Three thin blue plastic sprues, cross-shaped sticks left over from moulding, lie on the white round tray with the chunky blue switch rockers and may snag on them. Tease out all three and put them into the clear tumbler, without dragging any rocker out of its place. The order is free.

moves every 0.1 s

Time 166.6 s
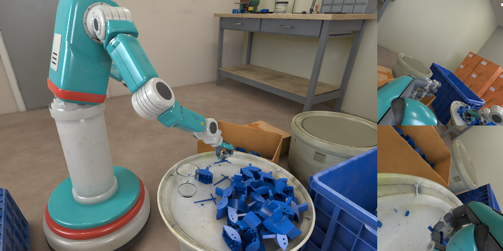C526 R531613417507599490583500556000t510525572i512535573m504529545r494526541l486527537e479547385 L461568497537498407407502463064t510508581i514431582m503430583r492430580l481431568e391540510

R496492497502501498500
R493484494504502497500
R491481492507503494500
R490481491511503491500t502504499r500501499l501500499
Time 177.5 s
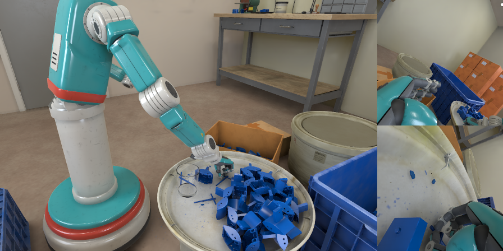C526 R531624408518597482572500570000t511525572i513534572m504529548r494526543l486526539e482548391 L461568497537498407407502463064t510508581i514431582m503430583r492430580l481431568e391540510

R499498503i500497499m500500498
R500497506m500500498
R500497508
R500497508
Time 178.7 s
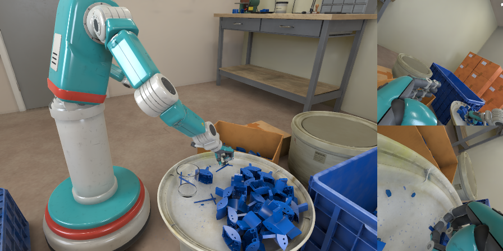C526 R531614412518597482572500570000t511525572i512534573m504529546r494526541l486526537e481544383 L461568497537498407407502463064t510508581i514431582m503430583r492430580l481431568e391540510

R499494500
hold
hold
hold
R498490499502501498500
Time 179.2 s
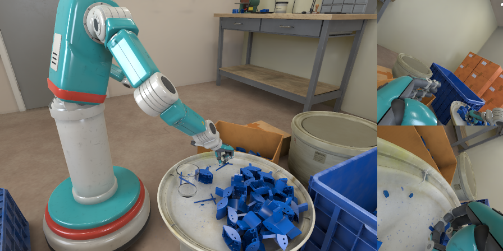C526 R531614412518597482572500570000t511525572i512534573m504529546r494526541l486526537e481543382 L461568497537498407407502463064t510508581i514431582m503430583r492430580l481431568e391540510

R496480498505501496500
R494476496509502493500
R492477495513503491500
R490478494515504489500
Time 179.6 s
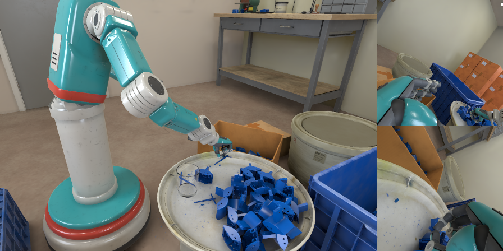C526 R529605411526596493573485567000t511525572i512534573m504529546r494526541l486526537e474541375 L461568497537498407407502463064t510508581i514431582m503430583r492430580l481431568e391540510

R488480493516504488500
R487482491516504488500
R487483490515504489500
R486485490515504489500t500502500i501496498r500501499l500501499
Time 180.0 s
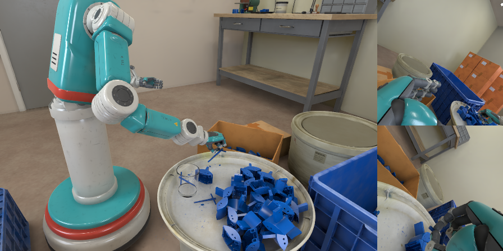C526 R525597408542590513572458556000t511525572i512534573m504529546r494526541l486526537e457545372 L461568497537498407407502463064t510508581i514431582m503430583r492430580l481431568e391541510

R485486489515504488500
R483487489515504488500
R483489489516504489500
R483491489516504489500
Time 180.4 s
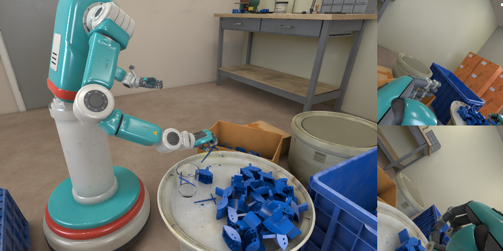C526 R518591403557577529566436539000t511524572i513533573m504529546r494527540l486527536e444547376 L461568497537498407407502463064t510508581i514431582m503430583r492430580l481431568e391541510

R482492489515504489500
R481493488514503489500
R480496488513503490500
R483501490509502494500
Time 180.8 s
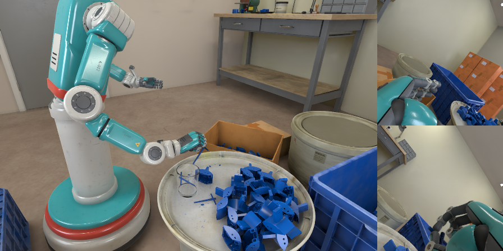C526 R511588399570559540556420521000t511524572i513533573m504529546r494527540l486527536e438549380 L461568497537498407407502463064t510508581i514431582m503430583r492430580l481431568e391541510

R488505492504501497500
R493504496
hold
hold
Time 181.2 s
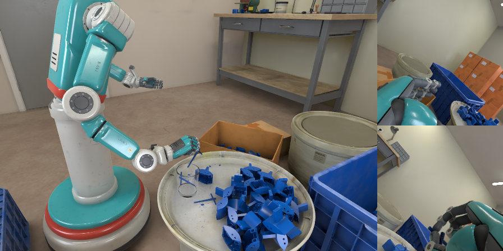C526 R507589397572556541554418518000t511524572i513533573m504529546r494527540l486527536e437549381 L461568497537498407407502463064t510508581i514431582m503430583r492430580l481431568e391541510

R500500500501500500500
hold
hold
hold
Rt501503499i500497498
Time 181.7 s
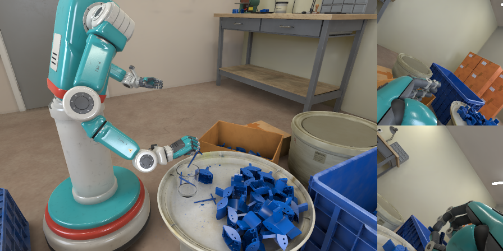C526 R507589397572556542554418517000t511524572i513533573m504529546r494527540l486527536e437549381 L461568497537498407407502463064t510508581i514431582m503430583r492430580l481431568e391541510

R500500499
R501500499
hold
hold
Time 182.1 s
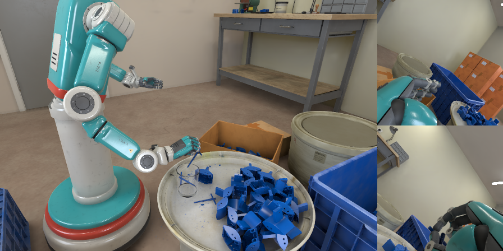C526 R508589397572556542554418517000t511524572i513533573m504529546r494527540l486527536e437549381 L461568497537498407407502463064t510508581i514431582m503430583r492430580l481431568e391541510

hold
R499505499499497499500
R497510498498495499500
R494512497498493499500
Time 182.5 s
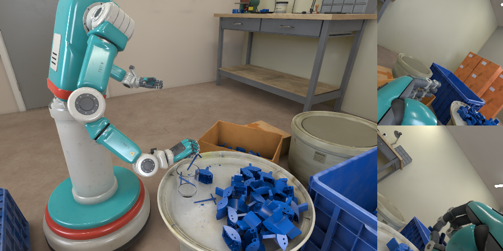C526 R507592396570556544552418521000t511524572i513533573m504529546r494527540l486527536e440550381 L461568497537498407407502463064t510508581i514431582m503430583r492430580l481431568e391541510

R493513497498491499500
R492514497498493500500
R493513497499496500500
R496512498
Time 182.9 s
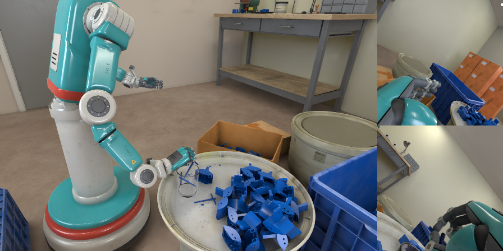C526 R504598395566556549550418527000t511524572i513533573m504529546r494527540l486527536e445552381 L461568497537498407407502463064t510508581i514431582m503430583r492430580l481431568e391541510

R499510499500499500500
R499508500
R499506500t501502499i500498498
Rt500501500i500499500
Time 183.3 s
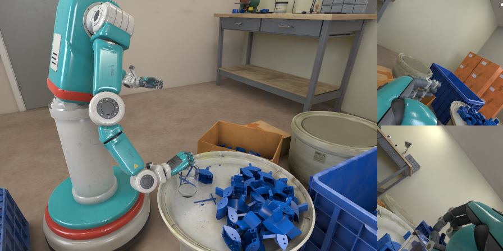C526 R504601395566557550550418528000t512524572i513534573m504529546r494527540l486527536e450553383 L461568497537498407407502463064t510508581i514431582m503430583r492430580l481431568e391541510

Rt500499500i500501500
Rt500496500i500503500
Rt500494500i500505500
Ri499508500m500500502r500500501l500500501
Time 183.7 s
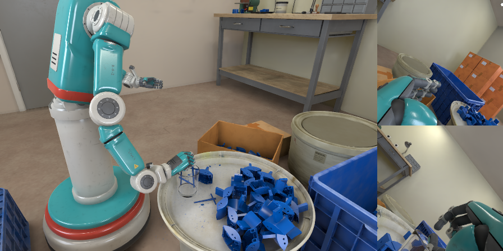C526 R504601395566557550550418528003t512520573i513537573m504529546r494527540l486527536e450554383 L461568497537498407407502463064t510508581i514431582m503430583r492430580l481431568e391541510

Rt500498500r500499502l500499502
Rm500500503r500499503l500499502
Rl500500502
hold
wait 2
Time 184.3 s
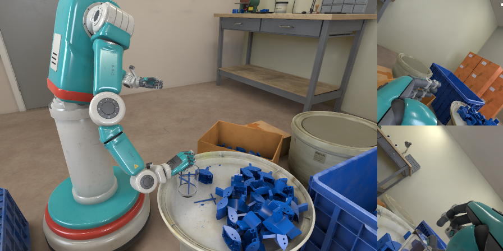C526 R504601395566557550550418528006t511519572i512543573m504528549r494526543l485526539e450554383 L461568497537498407407502463064t510508581i514431582m503430583r492430580l481431568e391541510

R500497500
R500494500
R500491499
R500489498500501500500
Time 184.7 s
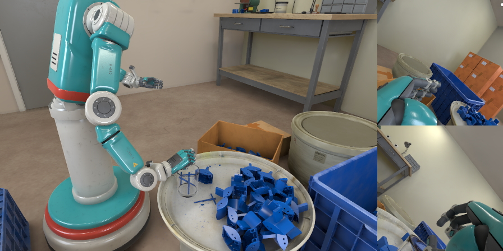C526 R504599395566557549550418527006t511519573i512543573m504528549r494526543l486526539e447552382 L461568497537498407407502463064t510508581i514431582m503430583r492430580l481431568e391541510

R503487495500504502500
R507486492500508505500
R508487491501512508500
R506490492501514510500
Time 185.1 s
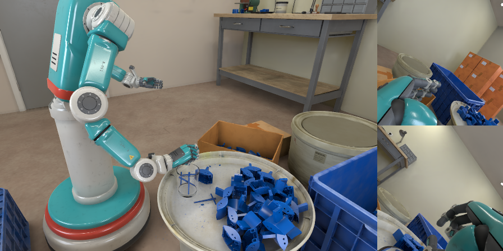C526 R506594392567561542558422522006t511519573i512543573m504528549r494526543l486526539e440549379 L461568497537498407407502463064t510508581i514431582m503430583r492430580l481431568e391541510

R505492493501516511500
R505493493500516511500
R505494494500516510500
R505495494501516510500
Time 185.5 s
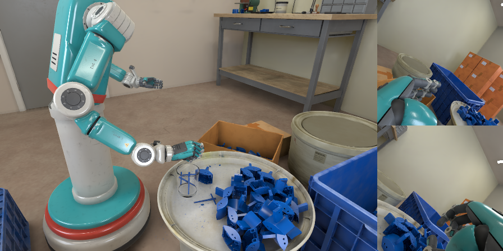C526 R509591389564571527573432506006t511519573i512543573m504528549r494526543l486526539e433547380 L461568497537498407407502463064t510508581i514431582m503430583r492430580l481431568e391541510

R506496493501516511500
R506496493501516511500
R506497493500516511500
R506499493500516511500
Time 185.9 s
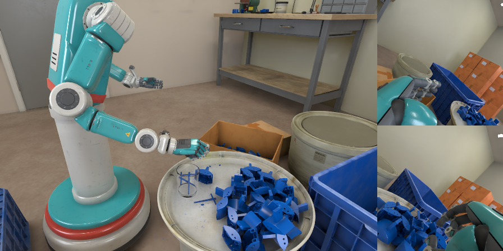C526 R511590386557581514582445486006t511519573i512543573m504528549r494526543l486526539e430548384 L461568497537498407407502463064t510508581i514431582m503430583r492430580l481431568e391541510

R506501493501516511500
R506502494501515511500e506511516
R505504494501515511500e509510514
R505505494500516510500e511510511
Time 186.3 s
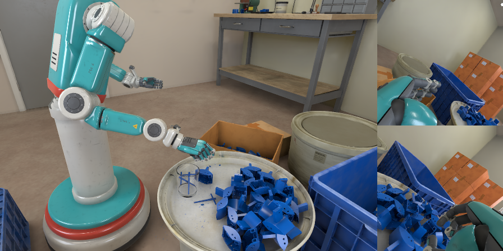C526 R513591383545589503585459467006t511519573i512543573m504528549r494526543l486526539e431553391 L461568497537498407407502463064t510508581i514431582m503430583r492430580l481431568e391540510

R505507495500516510500e513509509
R504507496500516511500e515509510
R503508497501516511500e517509511
R503509497501516511500e518508506
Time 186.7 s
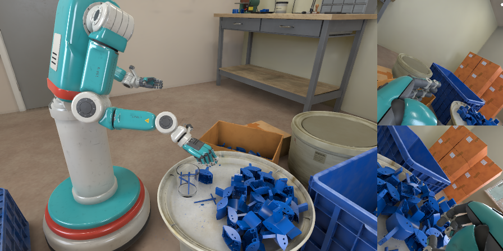C526 R515594381530595494580472447006t511519573i512543573m504528549r494526543l486526539e437556395 L461568497537498407407502463064t510508581i514431582m503430583r492430580l481431568e391540510

R503509498501516511500e520505501
R503508498500516511500e521504497
R502508498500516511500e522502496
R502509498501515511500e524501495
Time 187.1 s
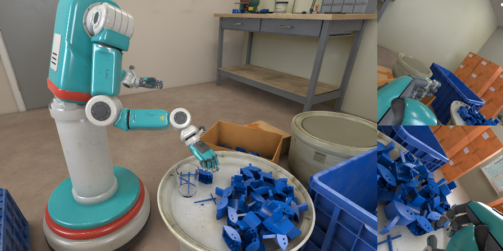C526 R516598381512599490568484429006t511519573i512543573m504528549r494526543l486526539e446558394 L461568497537498407407502463064t510508581i514431582m503430583r492430580l481431568e391541510

R502509499501515510500e525500495
R502509499500516510500e526501500
R502509498500516511500
R502510498501516511500
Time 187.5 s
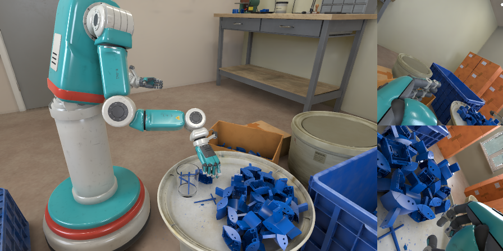C526 R516602380494599489552494415006t511519573i512543573m504528549r494526543l486526539e456558394 L461568497537498407407502463064t510508581i514431582m503430583r492430580l481431568e391540510

R501514499501515511500
R501517499501514510500
R500521499500510507500
R500525499500505503500
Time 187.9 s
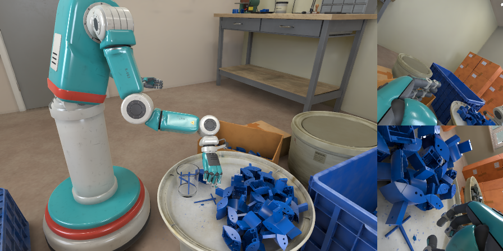C526 R517610380478597493534501406006t511519573i512543573m504528549r494526543l486526539e467558399 L461568497537498407407502463064t510508581i514431582m503430583r492430580l481431568e391540510

R500523500500502501500
R500517500
R499509500
hold
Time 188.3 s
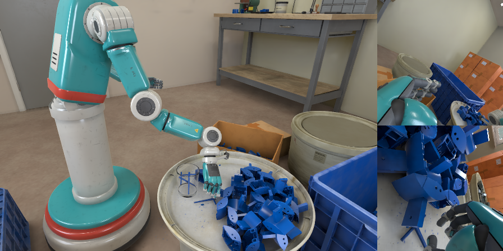C526 R517618380477597493532501405006t511519573i512543573m504528549r494526543l486526539e471557401 L461568497537498407407502463064t510508581i514431582m503430583r492430580l481431568e391540510

hold
hold
R499503500
R499507500
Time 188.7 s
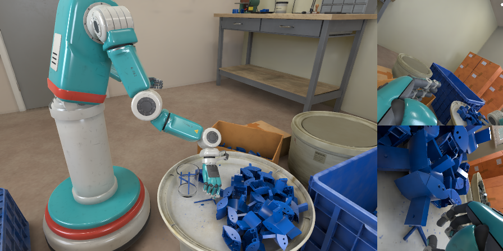C526 R516619380477597493533501405006t511519573i512543573m504528549r494526543l486526539e472557401 L461568497537498407407502463064t510508581i514431582m503430583r492430580l481431568e391540510

R499508500501500501500
R499508500
R499507500
R499506499
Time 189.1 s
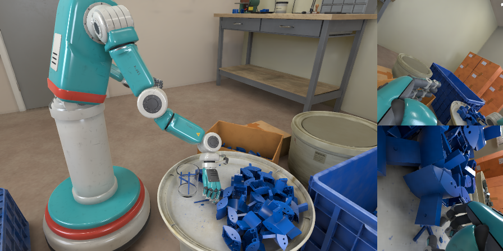C526 R516623380476597494532502405006t511519573i512543573m504528549r494526543l486526539e476555403 L461568497537498407407502463064t510508581i514431582m503430583r492430580l481431568e391540510

R499504499
R499503500
hold
R499500500
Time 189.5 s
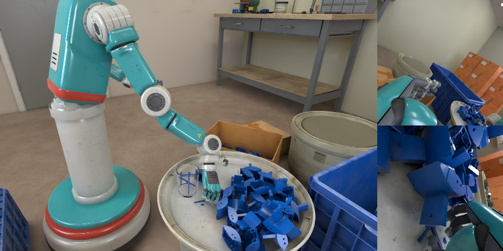C526 R516624380476597494532502405006t511519572i512542572m504528549r494526543l486526539e478554403 L461568497537498407407502463064t510508581i514431582m503430583r492430580l481431568e391540510

hold
Rt500505500i500496501
hold
Ri500496501
Rt500503500i500495501
